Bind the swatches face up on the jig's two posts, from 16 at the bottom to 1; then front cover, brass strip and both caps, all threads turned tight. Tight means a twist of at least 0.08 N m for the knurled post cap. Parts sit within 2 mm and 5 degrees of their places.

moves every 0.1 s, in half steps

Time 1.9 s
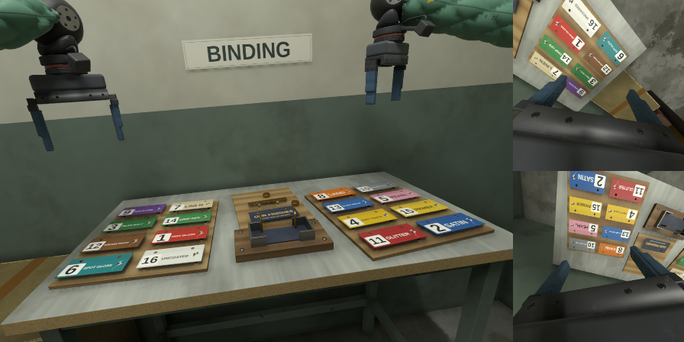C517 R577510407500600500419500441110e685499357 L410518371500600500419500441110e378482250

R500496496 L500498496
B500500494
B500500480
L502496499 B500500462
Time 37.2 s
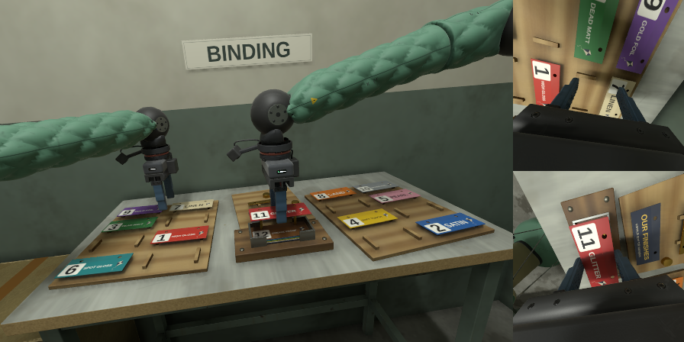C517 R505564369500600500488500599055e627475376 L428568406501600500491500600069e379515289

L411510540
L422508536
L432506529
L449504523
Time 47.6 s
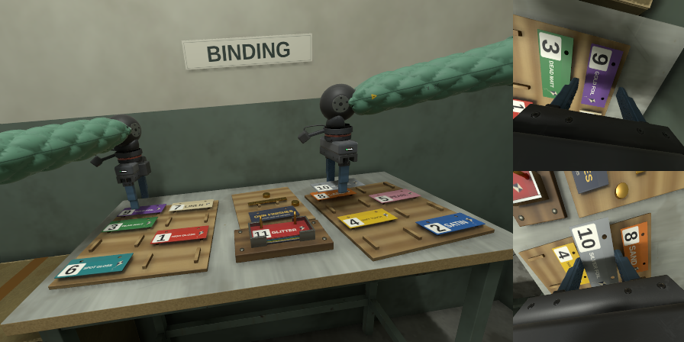C517 R545563399501600500483500599055e667487365 L405571416500600500492500600069e380518292

R422484439e428476529
R421488437500502500500e424478531
R420494435500504500500e419480530
R418498436e417480529
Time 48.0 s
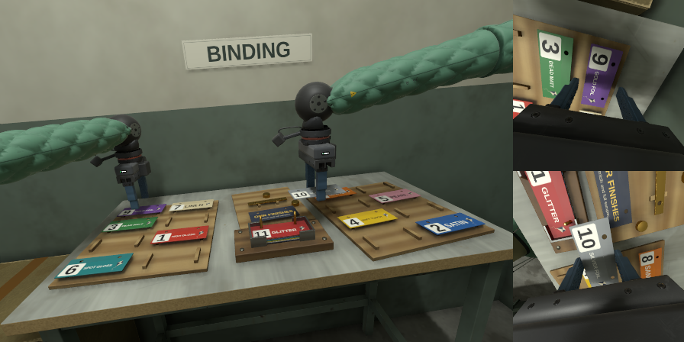C517 R528562386500600500485500599055e653481370 L405571417500600500492500600069e381518292

R419500438501502502500e413484526
R423502438500502500500e413484524
R429504442500504500500
R439502451
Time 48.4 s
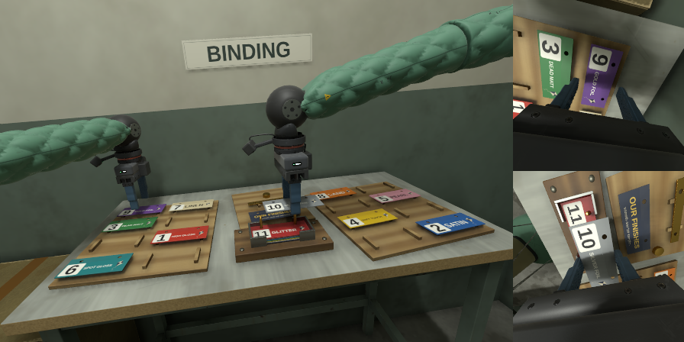C517 R512563374501600500487500599055e636476374 L405571416500600500492500600069e381518291

R457504463499502503500
R473504476499502503500
R485502484
R492498490
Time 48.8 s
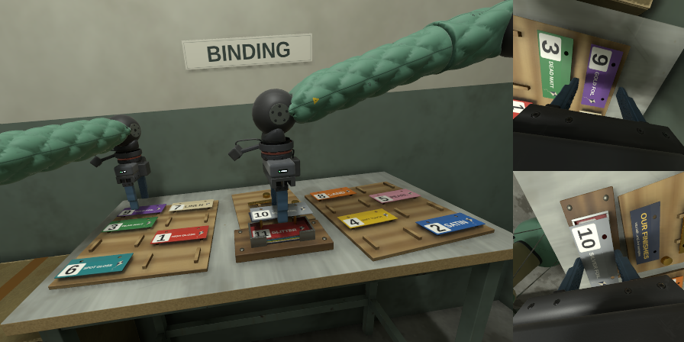C517 R506564369500600500488500599055e628475376 L405572416500600500492500600069e380518291

hold
hold
R502498499
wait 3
R504498500 L504496499
hold
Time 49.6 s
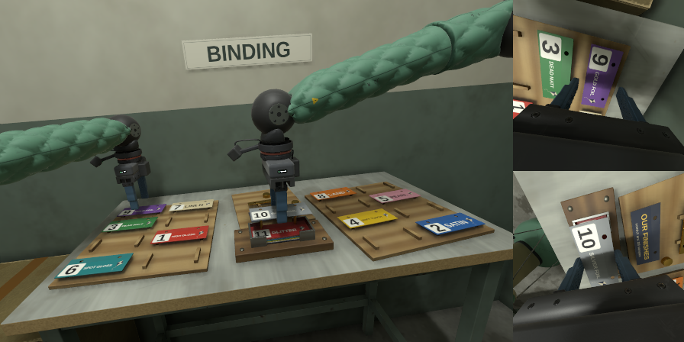C517 R506564369500600500488500599055e628476376 L405571416500600500492500600069e380518291

L504496499
hold
hold
R499502498 L502502499
R497508499 L502506499
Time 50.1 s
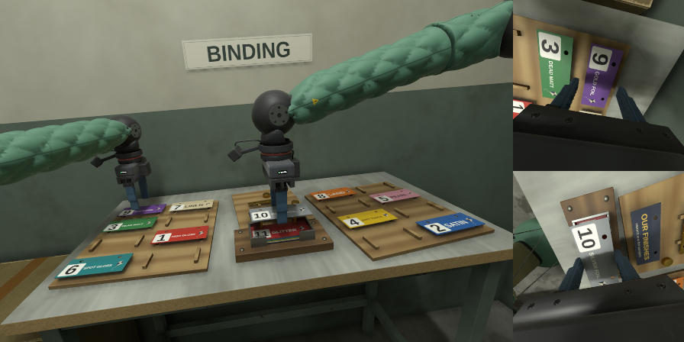C517 R506565369500600500488500599055e628476376 L405572417500600500492500600069e381518292

R499514498 L502510499
R501516497e488508507 L502510499
R501516497e488508507 L504510499
R501514497e486514508 L504508499
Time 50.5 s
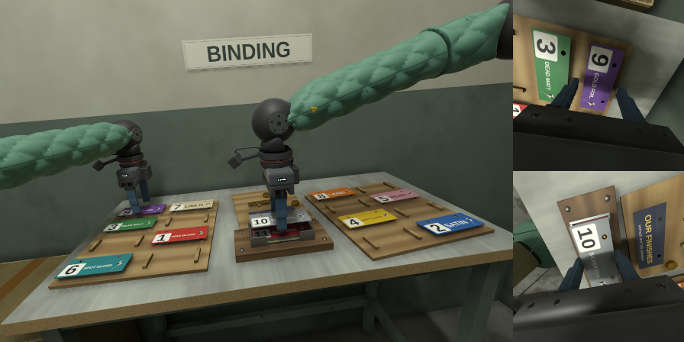C517 R505568369500600500488500599055e627476377 L405574417500600500492500600069e381519292

R502516499 L501510497
R502516499 L502510499
R502514499 L502510499
R502514499 L502508499
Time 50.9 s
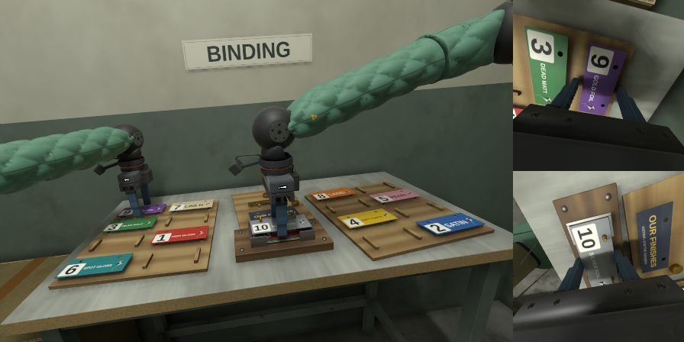C517 R505572369500600500488500599055e626478378 L405578417500600500492500600069e380521292

R502508499 L501506497
R501502497 L501502497e510506515
R501498497 L502500499e512500513
L502496499e510508515
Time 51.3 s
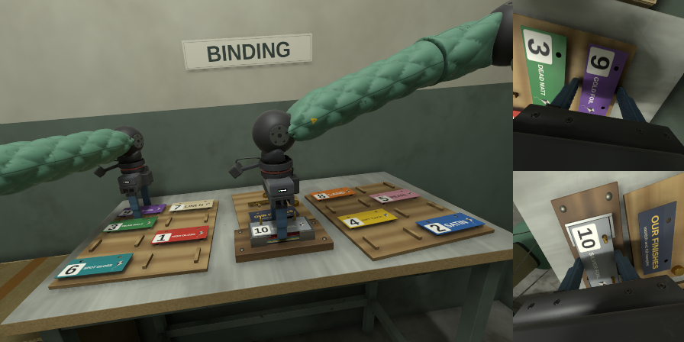C517 R505573369500600500488500599055e626479378 L405579417500600500492500600069e380520292

R502498499 Le510512515
R502498499500502500510 L501498497500500500483
hold
R502496499
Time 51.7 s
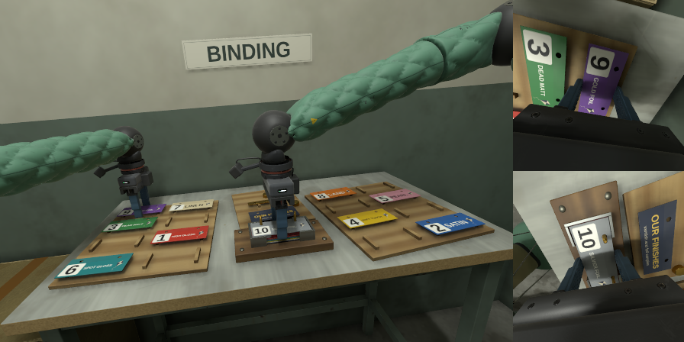C517 R505573369500600500489500599065e626479378 L405579417500600500492500600055e380521292

L502494499
R501494497 L502492499
R501484497 L504482499
R502468499500500500504 L509472494
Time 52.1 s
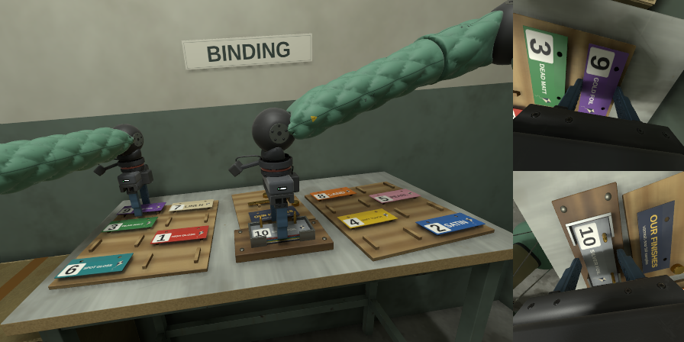C517 R505572369500600500489500599069e626478378 L405577417500600500492500600055e380520292

R507452506 L525466488
R517442515 L543464478
R537454539500498500500e538500491 L567468469
R558472563500496500500e555512491 L585472459500498500500e503490501
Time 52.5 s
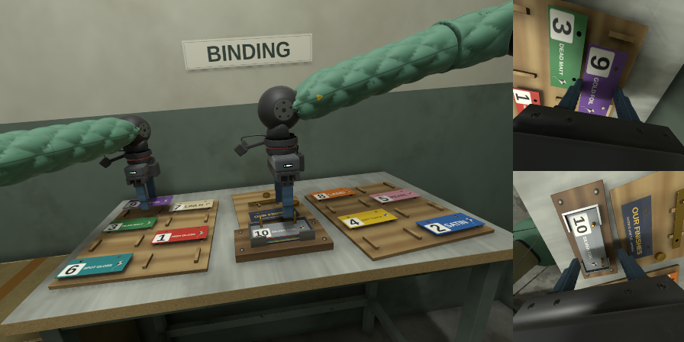C517 R509562373500600500488500599069e632476375 L413572413500600500492500600055e379518290

R570488578500496500500e562526493 L597476457e503490503
R575498584500496500500e562534494 L602478455e507492506
R572506583502496499500e557536497 L604480452e509496512
R572512583502496499500e551538497 L604480452e510496515
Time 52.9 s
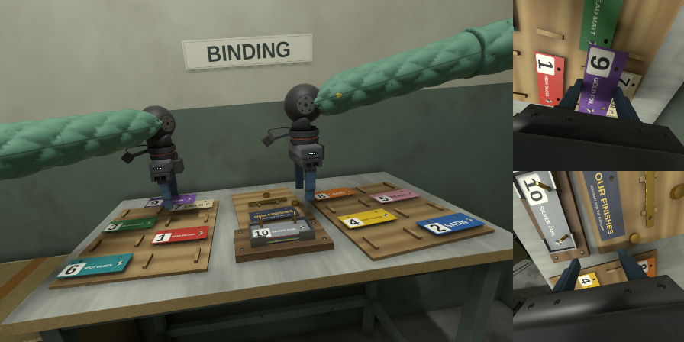C517 R524562391500600500485500599069e647481373 L434567403500600500491499600055e379514289

R571518579500496500500e544538497 L600480453499498498500e514496518
R572522583500496500500e540538497 L603480450e517494521
R568524578502496499500e532534498 L599478452
R565522575502494499500e528534500 L597480452
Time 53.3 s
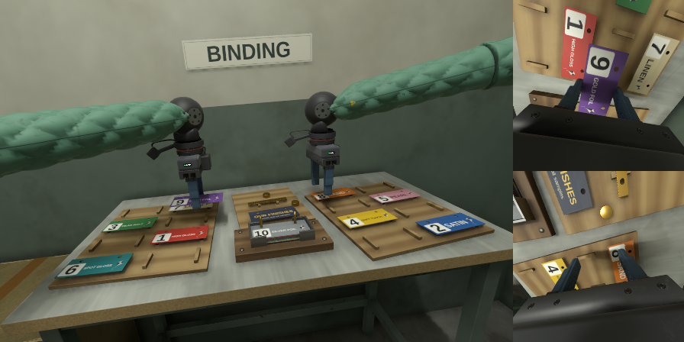C517 R541568410500600500482500598069e658488370 L458563392500600500490500600055e381511291

R560520569e522530500 L601482451
R551516557502496499500 L601486451500498500500
R536510542502496499500 L601490451
R524506527502496499500 L599494452
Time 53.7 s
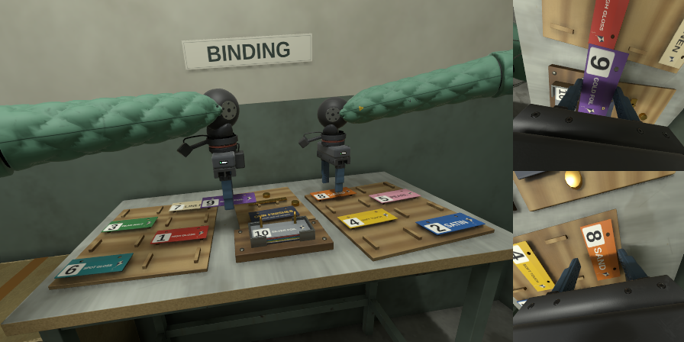C517 R551571422500600500478500598069e664492369 L480561382500600501489499599055e386508296

R512502514 L599500452e536498542
R505500507500498500500 L597504452e538494541
L586504457
L573506462
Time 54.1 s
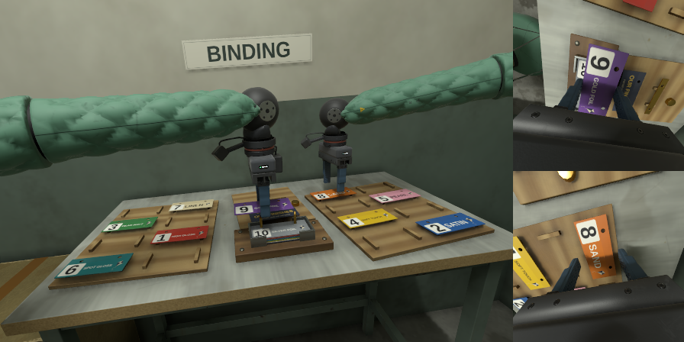C517 R552572424500600500477500597069e665493369 L497562374500600500489499599055e393506303

R499496498 L552504473499498498500
L536502481
L517500489
R499496496 L510500492
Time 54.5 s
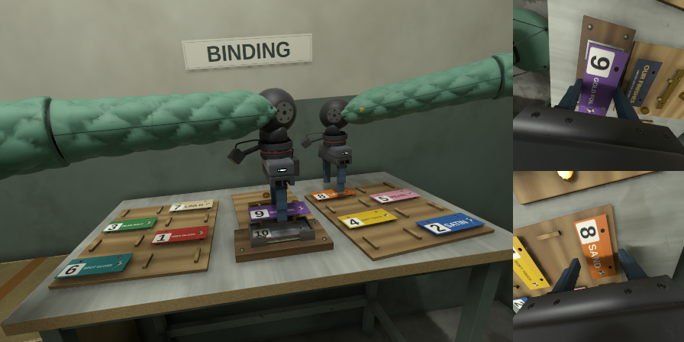C517 R552572424500600500477500597069e664493369 L506563370500600500488500599055e396507307

hold
hold
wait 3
R497496497 L497498497
hold
